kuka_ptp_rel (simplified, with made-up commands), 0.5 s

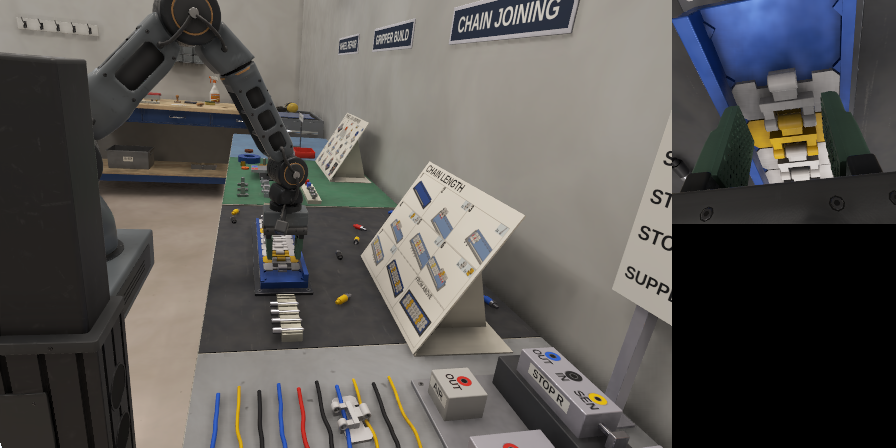R joints 70 34 116 -1 30 108, 198 -378 63, -1 0 -100, -5 100 0, 53. Torso joints 581. Base. Camera -705 -313 456, 93 -18 -33, -17 -98 8

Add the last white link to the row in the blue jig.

PTP_REL {A1 17.89, A2 -4.72, A3 2.56, A4 0.07, A5 1.99, A6 -44.18}
GRIP(55.6)
